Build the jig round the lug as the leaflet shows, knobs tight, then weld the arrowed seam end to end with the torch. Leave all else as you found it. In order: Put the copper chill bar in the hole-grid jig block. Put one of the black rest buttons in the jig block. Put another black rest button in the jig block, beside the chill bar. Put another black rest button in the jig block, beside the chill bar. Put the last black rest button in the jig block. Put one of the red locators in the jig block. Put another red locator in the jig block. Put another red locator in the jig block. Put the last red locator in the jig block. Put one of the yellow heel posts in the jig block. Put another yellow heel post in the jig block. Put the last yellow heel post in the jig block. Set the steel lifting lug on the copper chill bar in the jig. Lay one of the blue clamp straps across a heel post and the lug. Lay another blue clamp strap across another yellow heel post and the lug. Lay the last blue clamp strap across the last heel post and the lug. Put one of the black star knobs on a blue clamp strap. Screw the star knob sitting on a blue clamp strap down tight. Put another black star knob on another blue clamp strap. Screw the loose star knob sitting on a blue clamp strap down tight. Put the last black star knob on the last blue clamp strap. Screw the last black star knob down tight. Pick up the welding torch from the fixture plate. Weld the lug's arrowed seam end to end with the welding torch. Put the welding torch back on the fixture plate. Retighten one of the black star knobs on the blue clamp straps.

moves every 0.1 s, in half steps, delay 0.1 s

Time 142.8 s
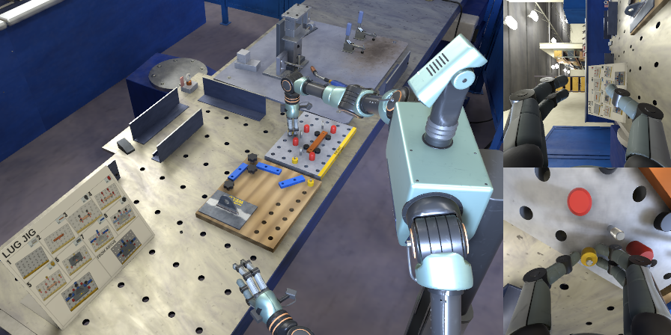C542 R529814653500600498515498401025t500479645i512521646m488521646e580739595 L485757431443498582495600499055t500537645i512465646m488465646e593759356

Rt500494501i500502500
Rt500495501
R502498498t500496501
hold
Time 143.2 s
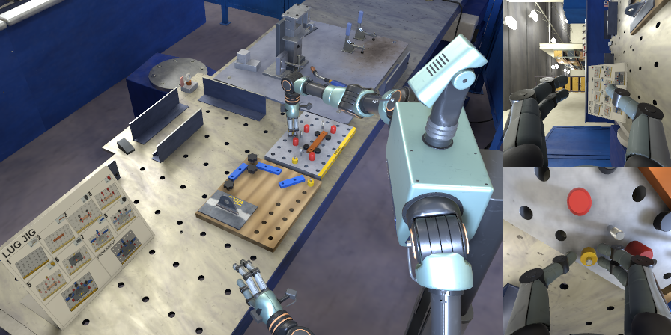C542 R529814653500600498515498401031t500475645i512523646m488523646e580739595 L485757431443498582495600499055t500537645i512465646m488465646e593759356

R502486498
R502468498
R502460498t500501500
R502466498t500503500
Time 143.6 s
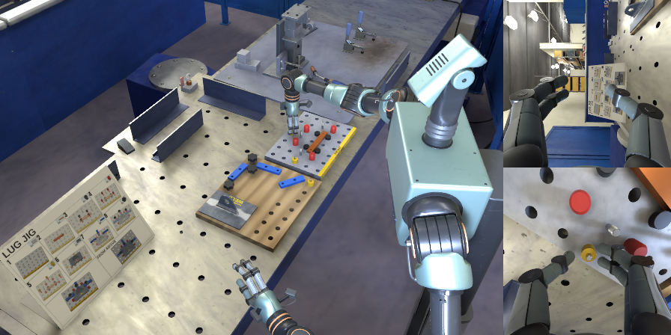C542 R529809653500600498515498401033t500473646i512523646m488523646e583738596 L485757431443498582495600499055t500537645i512465646m488465646e593759356

R504472491500502502500
R506470479500508500500
R511472457500518500500
R515476434500528500500
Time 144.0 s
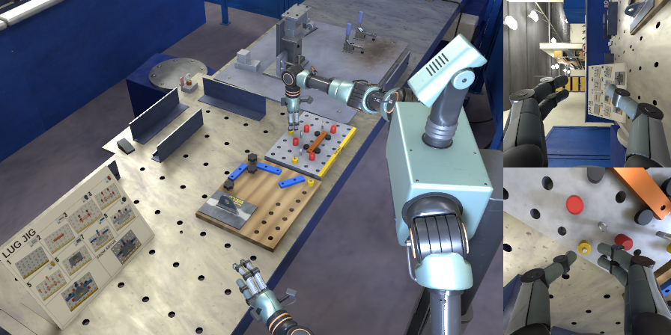C542 R530804649499600499508499400030t500476646i512523646m488523646e591737599 L485757431443498582495600498055t500537645i512465646m488465646e593759356

R521480414498534500500
R522486398499542494500
R525492387502546490500
R524496382503548486500
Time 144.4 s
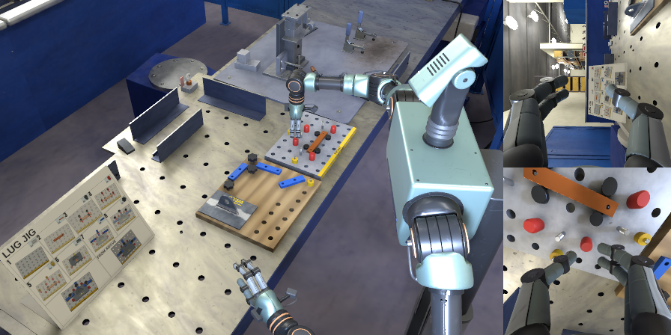C542 R534801629503600500480501402030t500476646i512523646m488523646e606728604 L485757431443498582495600499055t500537645i512465646m488465646e593759356

R524498380503550486500
R524498380504552489500
R526498381507550493500
R527498383510548500500
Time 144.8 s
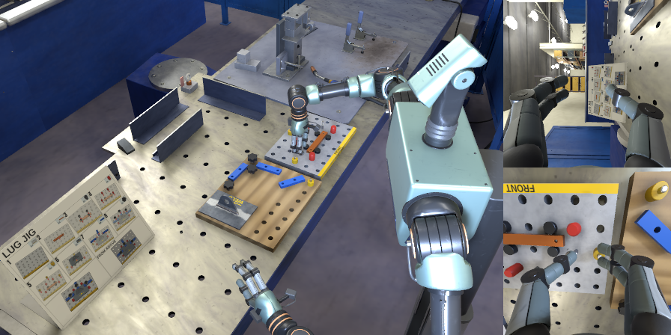C542 R539801604512599502447508415030t500476646i512523646m488523646e610727604 L484757431443498582495600499055t500537645i512465646m488465646e593759356

R527500385511548506500
R526506391504548511500
R522516398497544514500
R516524428493532513500
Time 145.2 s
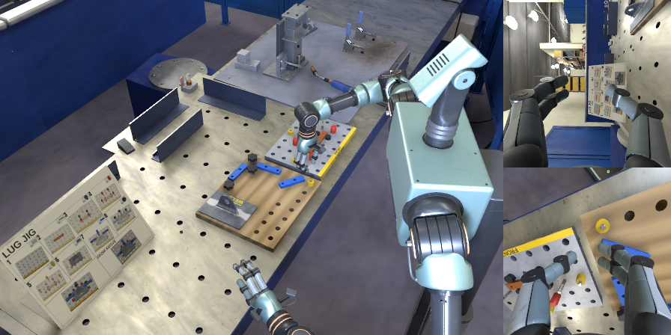C542 R543803581506600504422507438030t500476646i512523646m488523646e614730602 L485757431443498582495600499055t500537645i512465646m488465646e593759356

R510526459493518513500
R507518483494508509500
hold
hold
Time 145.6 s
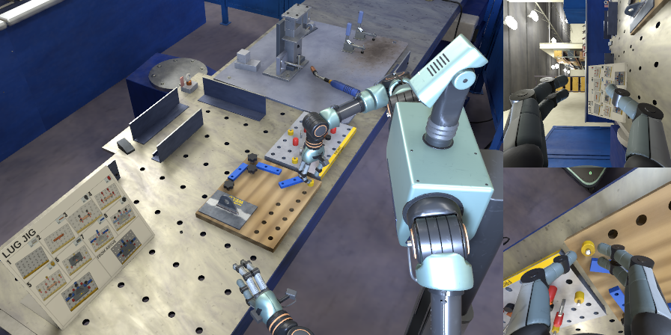C542 R544807576500600500417500445030t500476646i512523646m488523646e617730602 L485757431443498582495600499055t500537645i512465646m488465646e593759356

R500498500
hold
hold
hold
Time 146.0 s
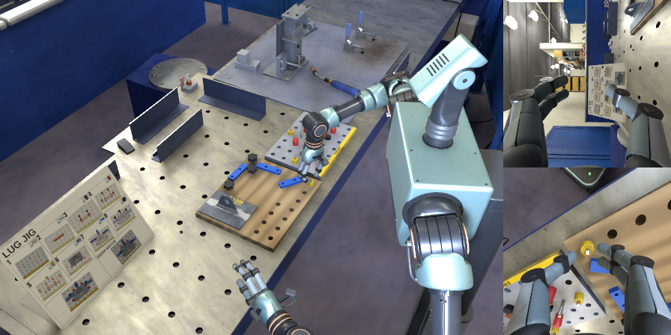C542 R544807576500600500417500445030t500476646i512523646m488523646e617730602 L485757431443498582495600499055t500537645i512465646m488465646e593759356

hold
R502498502
R502500502
hold
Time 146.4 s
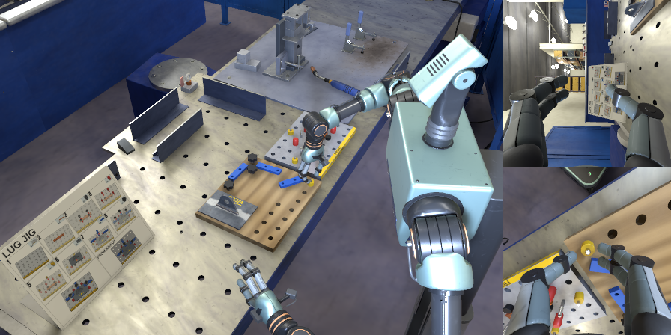C542 R544807576500600500417500444030t500476646i512523646m488523646e617730602 L485757431443498582495600499055t500537645i512465646m488465646e593759356

hold
hold
R502506500
R502512500
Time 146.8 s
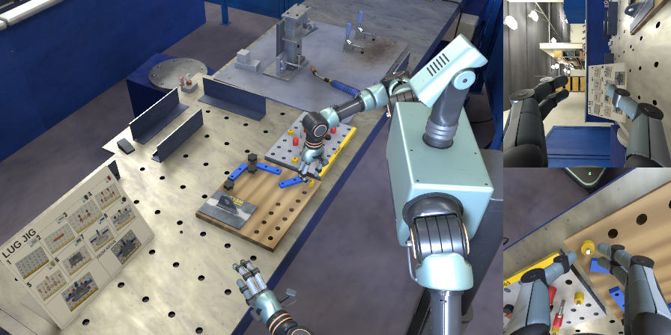C542 R544808576500600500417500444030t500476646i512523646m488523646e617731601 L485757431443498582495600499055t500537645i512465646m488465646e593759356

R502518498
R502518498
R502518498
R502516498
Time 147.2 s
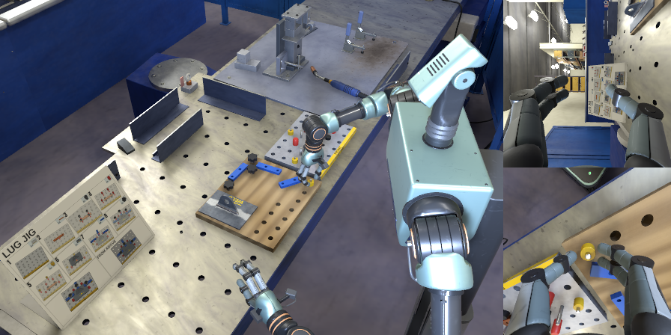C542 R544812576500600499417500444030t500476646i512523646m488523646e619739597 L485757431443498582495600499055t500537645i512465646m488465646e593759356

R502510498
hold
hold
hold
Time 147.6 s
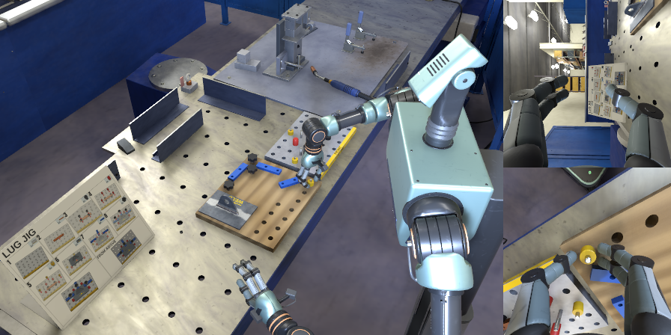C542 R544814576500600500417500445030t500476646i512523646m488523646e620741595 L485757431443498582495600499055t500537645i512465646m488465646e593759356

Rt500506500i500496501m500493501
Rm500491501
Rt500506500i500496500m500496500
Rt500505500i500494500m500495500
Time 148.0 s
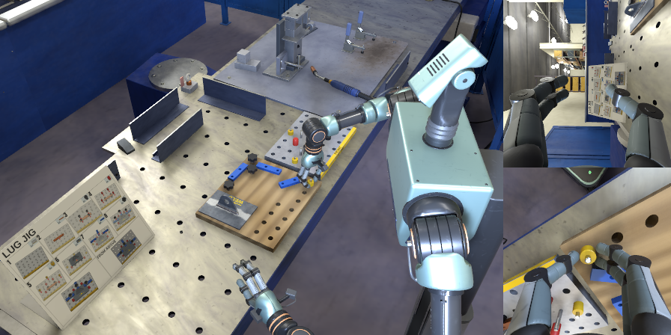C542 R544814576500600500417500445020t500481646i512520647m488517647e620741595 L485757431443498582495600499055t500537645i512465646m488465646e593759356

Rt500505499i500496499m500496499
Rt500512495i500491497m500489497
Rt500514493i500490496m500488495
Rt500511495i500492497m500490496
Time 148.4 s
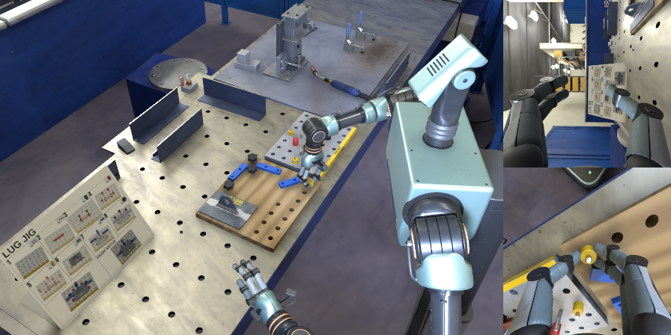C542 R544814576500600500417500445015t500484645i512517646m488515647e620741595 L485757431443498582495600499055t500537645i512465646m488465646e593759356

R502488500t500511496i500491497m500489496
R502468500
R502462498
R502472498m500490497
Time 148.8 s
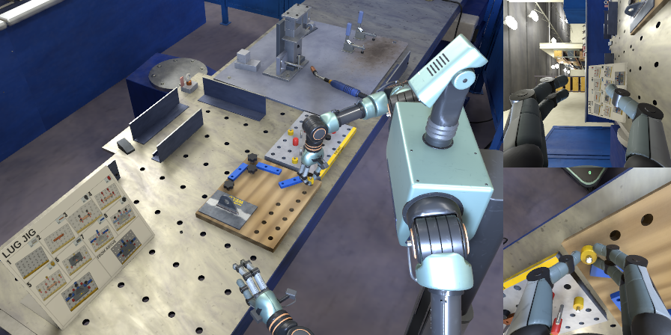C542 R544809576500600500417500444015t500484645i512516646m488515647e618733600 L485757431443498582495600499055t500537645i512465646m488465646e593759356

R502478502502500492500t500512495m500489496
R501472506505502476500t500514495i500490497m500488496
R501466506505502466500t500514494
R502462511505502464500
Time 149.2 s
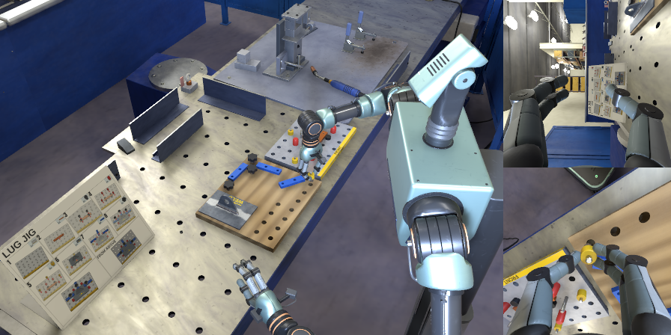C542 R544804577513599501417512445014t500484645i512516646m488515647e614744595 L485757431443498582495600498055t500537645i512465646m488465646e593759356

R510456543506508469500t500513495
R521454578507516477500t500512496i500491497m500489496
R530468606508522481500t500511496
R534488617509524485500
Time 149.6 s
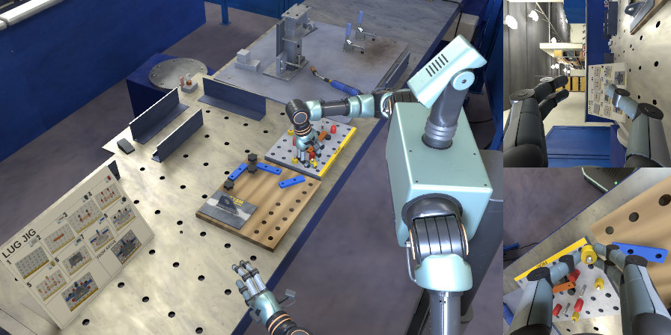C542 R548796591532595503416530455015t500484645i512516647m488515647e608738599 L484757431443498582495600499055t500537645i512465646m488465646e593759356

R533496619511524488500t500510496i500492497m500490496
R530496616509522487500i500493497
R529498612494524491500t500509496m500491496
R526498605478526496500i500493498m500491497
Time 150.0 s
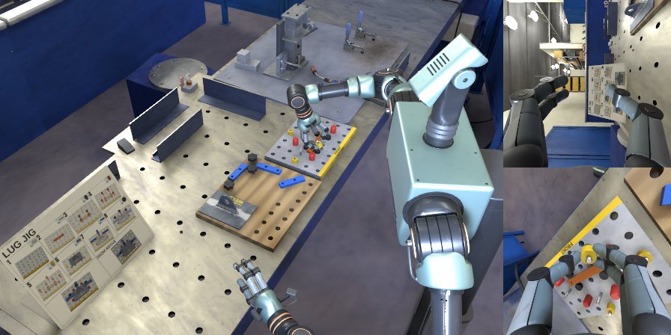C542 R555796615540591498413538470015t500484645i512516646m488515647e608726604 L485757431443498582495600498055t500537645i512465646m488465646e593759356

R529496608475526503500
R533498611480526510500t500512495i500492497m500490496
R536496615493526513500i500490496m500488495
R535498613506524509500
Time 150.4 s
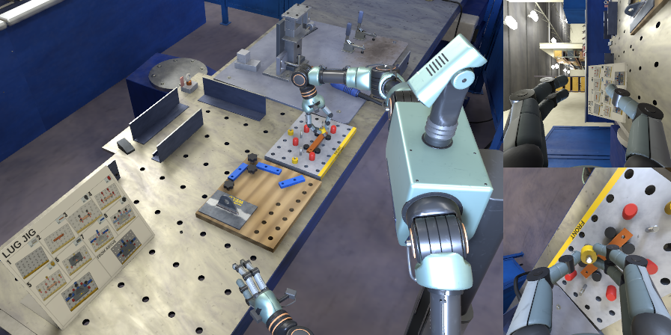C542 R561795638533592478406529483015t500484645i512516646m488515647e605725605 L485757431443498582495600498055t500537645i512465646m488465646e593759356

R533498613519522508500t500512495i500491497m500489496
R533498613527522509500t500513495m500489496
R531510608530520512500m500488496
R528534595530516514500i500490497
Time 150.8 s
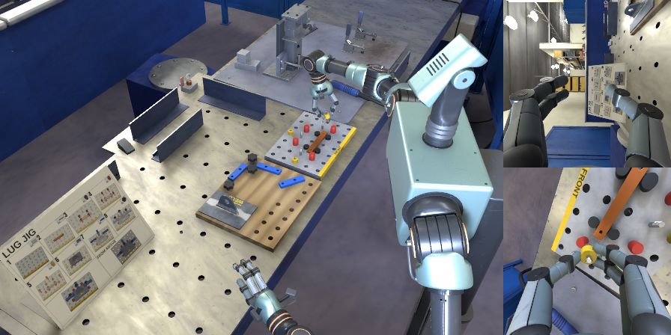C542 R568796662523597487403523503014t500484645i512516646m488515647e598726604 L485757431443498582495600498055t500537645i512465646m488465646e593759356

R521548567525512517500
R511540535516506522500
R507530514511502525500
R504522501507500526500t500512496i500491497m500489496
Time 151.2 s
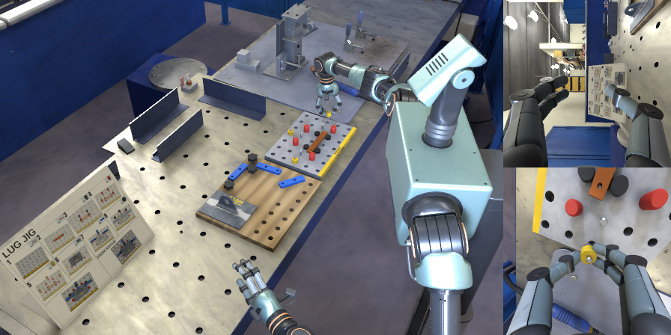C542 R570805672508600498401508511014t500484645i512516647m488515647e601726604 L484757431443498582495600498055t500537645i512465646m488465646e593759356

R503512496505500517500t500511496i500492497
Rm500490496
Rt500510496i500493497
Rm500491496
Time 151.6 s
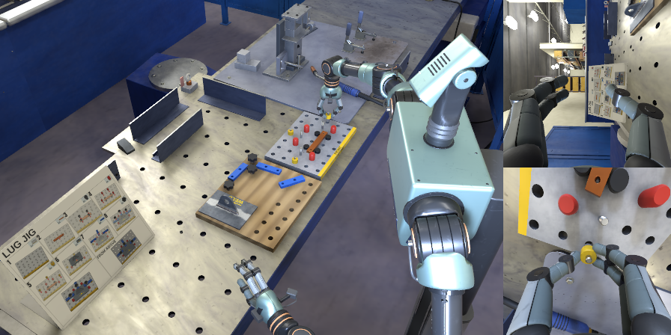C542 R570807672501600500401500511015t500484645i512516646m488515647e606724605 L485757431443498582495600498055t500537645i512465646m488465646e593759356

hold
hold
R505496497
R505494495t500512495i500492497m500489496
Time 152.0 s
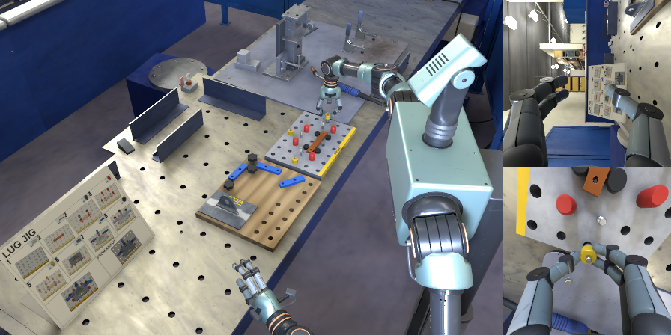C542 R570808672501600500401500511015t500484645i512516646m488515646e606724605 L485757431443498582495600498055t500537645i512465646m488465646e593759356

Ri500491497
hold
hold
hold
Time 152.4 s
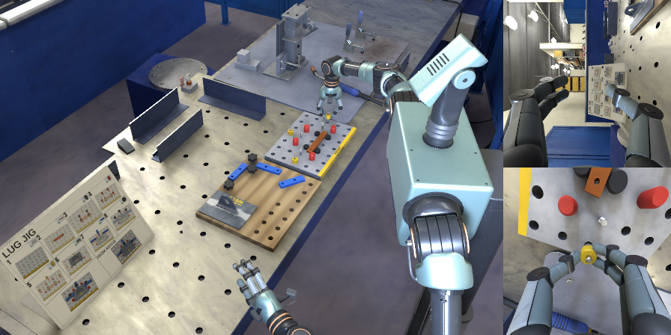C542 R570807672501600500401501511014t500484645i512516646m488515646e607724605 L485757431443498582495600498055t500537645i512465646m488465646e593759356

hold
hold
R502496498500500502500
R503498496501500504500
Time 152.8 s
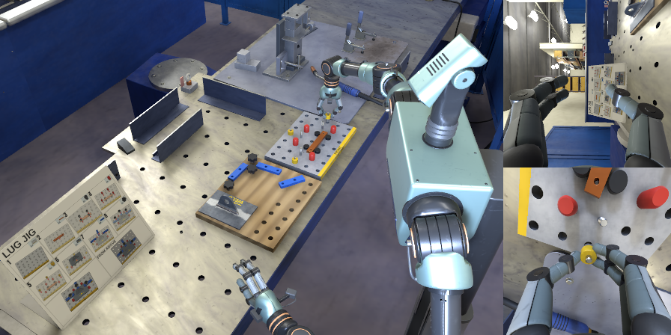C542 R571807672500600500401500511014t500484645i512516646m488515646e607724605 L485757431443498582495600498055t500537645i512465646m488465646e593759356

R501500496
R503504496
R501508496
R503508496
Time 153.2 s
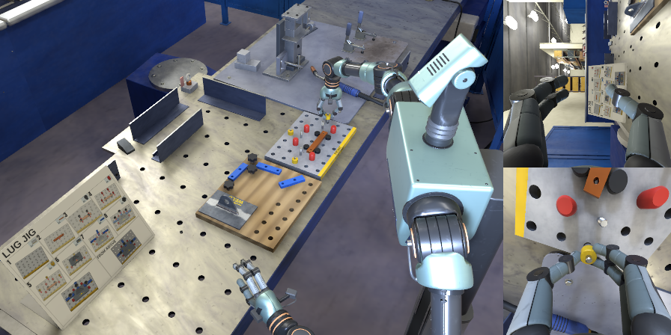C542 R570809672499600501401499511014t500484645i512516646m488515646e607724605 L485757431443498582495600498055t500537645i512465646m488465646e593759356

R502506498
R502508498
R501508496
R503508496502500500500
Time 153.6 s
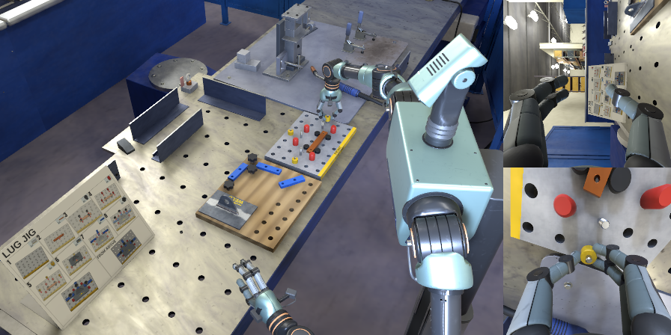C542 R570811672499600500401499511014t500484645i512516646m488515646e606726604 L485757431443498582495600498055t500537645i512465646m488465646e593759356

R502508498
R502508498
R501508496
R501508496
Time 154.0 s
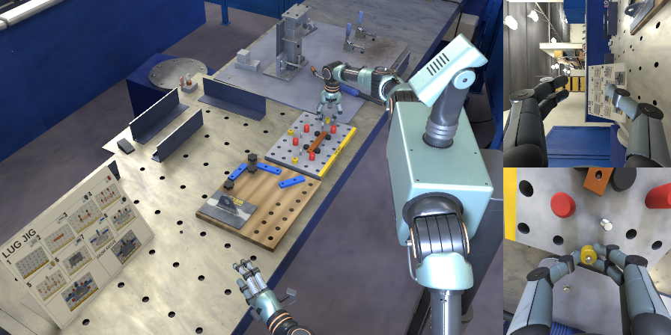C542 R570814672499600501401499511014t500484645i512516646m488515646e605728604 L485757431443498582495600498055t500537645i512465646m488465646e593759356

R502504498
hold
R502496498t500513495m500488495
hold
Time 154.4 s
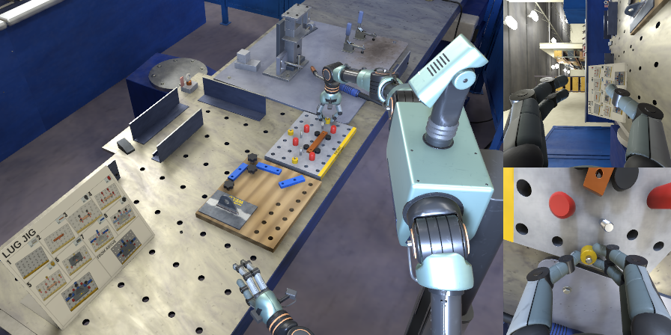C542 R570814672499600501401498511014t500484645i512516646m488515646e604729604 L485757431443498582495600499055t500537645i512465646m488465646e593759356

hold
hold
hold
hold
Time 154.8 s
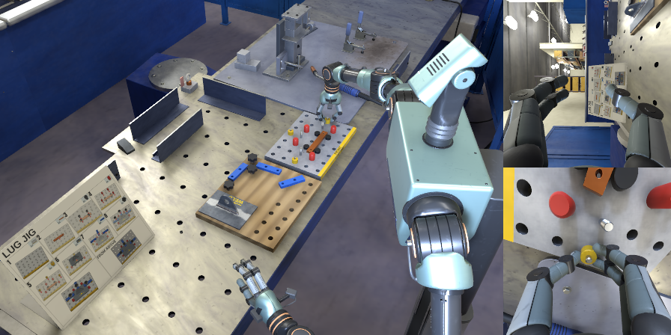C542 R570814672499600501401498511014t500484645i512516646m488514646e605729604 L485757431443498582495600498055t500537645i512465646m488465646e593759356

Rt500507498i500495499m500493498
Rt500501500i500499500m500499500
Rt500499500i500501500m500501500
Rt500498500i500503500m500503500
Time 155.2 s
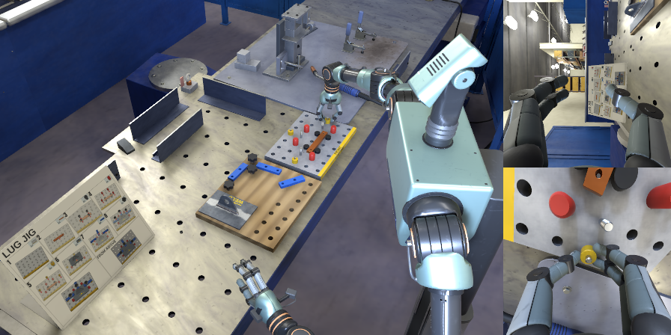C542 R570814672499600501401498511017t500482646i512517647m488516647e605729604 L485757431443498582495600498055t500537645i512465646m488465646e593759356

Rt500497499i500504499m500504499
Rt500495500i500505500m500505500
Rt500496500m500505500
Ri500502500m500503500
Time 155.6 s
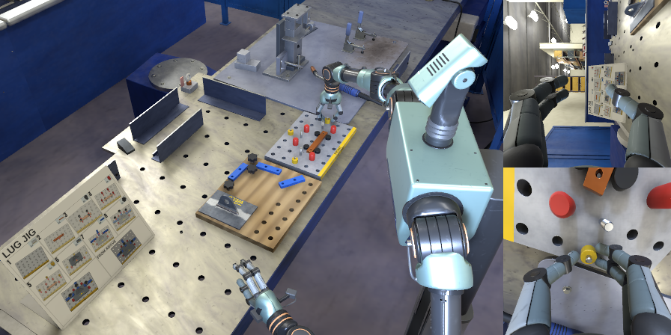C542 R570814672499600501401498511026t500478645i512521646m488520647e605729604 L485757431443498582495600498055t500537645i512465646m488465646e593759356

R501496496
hold
R502488498
R504474499
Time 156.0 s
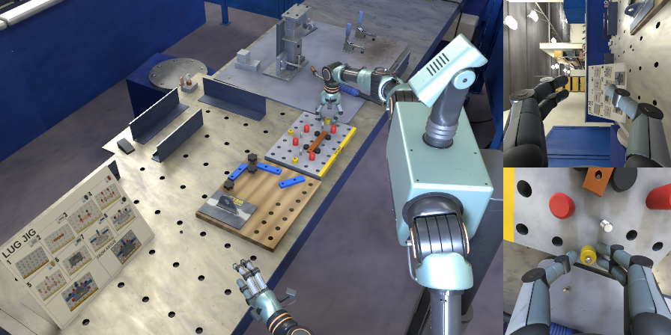C542 R570813672499600501401499511027t500477646i512522646m488522646e605728604 L485757431443498582495600498055t500537645i512465646m488465646e593759356

R502462498496500497500
R500454498491500494500
R498452498487500493500
R500458498491500494500
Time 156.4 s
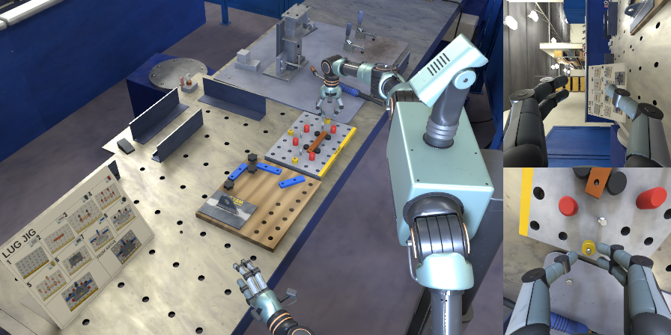C542 R570804672502600496401502511027t500477646i512522646m488522646e603725605 L485757431443498582495600498055t500537645i512465646m488465646e593759356

R501468496495500497500
hold
R505492497
hold
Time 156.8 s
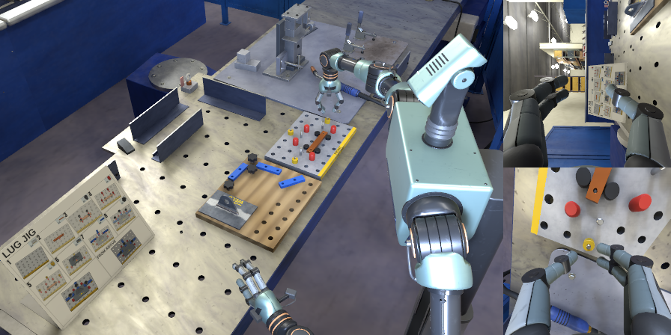C542 R570801672503600493401504511027t500477646i512522646m488522646e602723605 L485757431443498582495600498055t500537645i512465646m488465646e593759356

hold
B500500497
B503502486
B506504468
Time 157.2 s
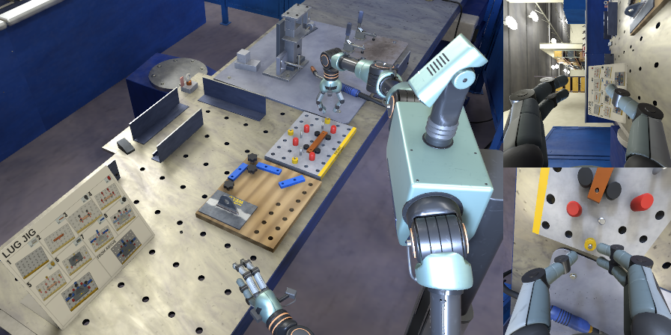C542 R573800672503600494401504512027t500477646i512522646m488522646e604723605 L484757433444498583495600499055t500537645i512465646m488465646e591759356

B509505452
B510505445
B510505451
B507504464
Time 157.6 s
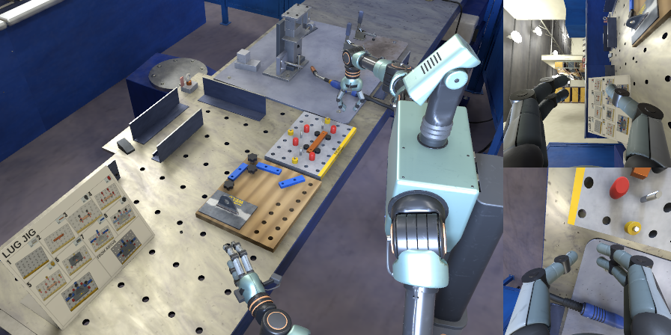C542 R599801674502600493404504526027t500477646i512522646m488522646e619723604 L476757450456498590495600499055t500537645i512465646m488465646e571759359

B503502483
hold
hold
hold
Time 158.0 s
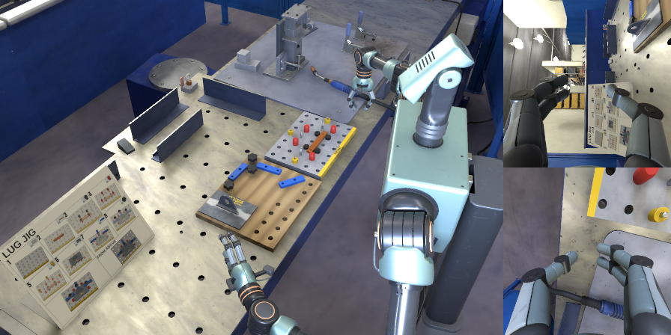C542 R604800674502600493404504529027t500477646i512522646m488522646e623723603 L475757454459498591495600500055t500537645i512465646m488465646e567759360

hold
hold
hold
hold
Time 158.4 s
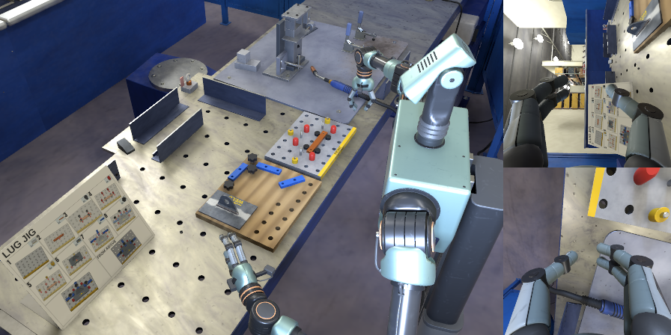C542 R604801674502600493404504529027t500477646i512522646m488522646e623723603 L475757454459498591495600499055t500537645i512465646m488465646e567759360

hold
R505496497
hold
hold
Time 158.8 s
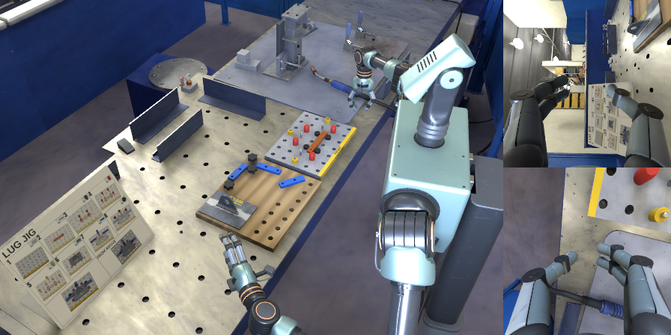C542 R604800674502600493404504529027t500477646i512522646m488522646e623723603 L475757454459498591495600499055t500537645i512465646m488465646e567759360

R493480493493498493500
R485462485487496485500
R460454464482490488500
R439454439479484494500
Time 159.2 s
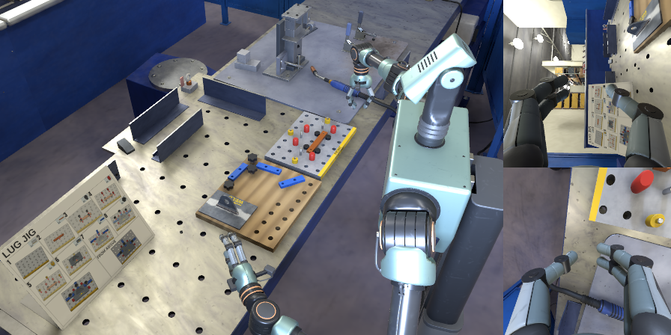C542 R600795671508599485404512525027t500477646i512522646m488522646e617724604 L475757454459498591495600499055t500537645i512465646m488465646e567759360

R426466422482478496500
R420480413489476496500
R415490407497474493500
R414496409507474493500
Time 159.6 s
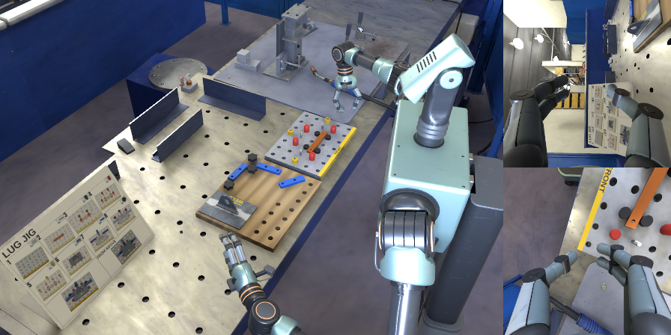C542 R583790655516597480402518508027t500477646i512522646m488522646e621724603 L475757454459498591495600499055t500537645i512465646m488465646e567759360

R413498407511474498500
R413498407506476509500
R414498409503476517500
R414498409502476519500
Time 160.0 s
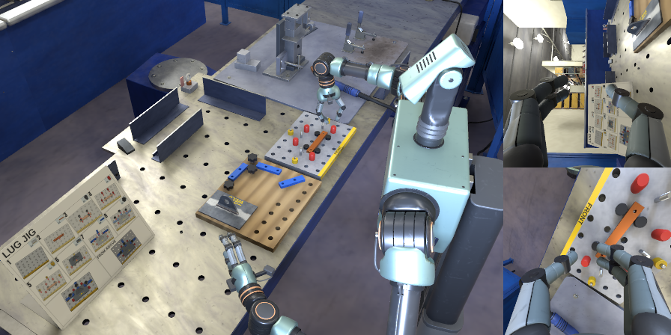C542 R564790636516598489402515490027t500477646i512522646m488522646e623726602 L474757454459498591495600500055t500537645i512465646m488465646e567759360

R416498410503476517500
R414498411503476515500
R412500409505474515500
R412498411505474515500
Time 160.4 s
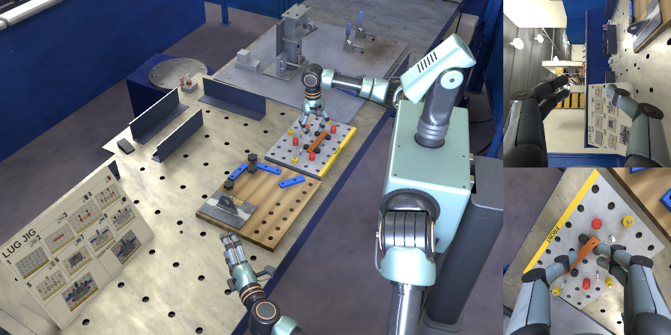C542 R545790618506600494404504473027t500477646i512522646m488522646e617740597 L475757454459498591495600499055t500537645i512465646m488465646e567759360

R414498411505476515500
R412498409503476517500
R416498410501476516500
R414498409501474516500
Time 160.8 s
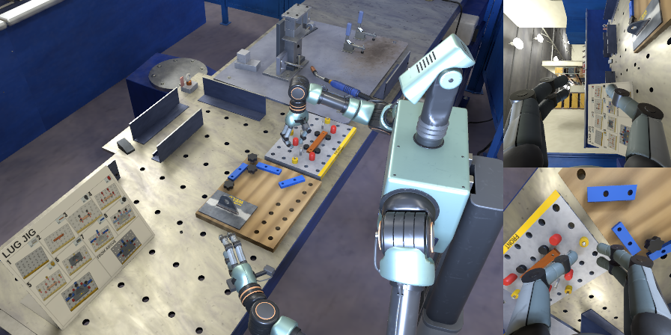C542 R526790600496600497410495456027t500477646i512522646m488522646e602756584 L475757454459498591495600500055t500537645i512465646m488465646e567759360

R414498411503474517500
R416500412503476515500
R414498411504476513500
R416498412502474511500
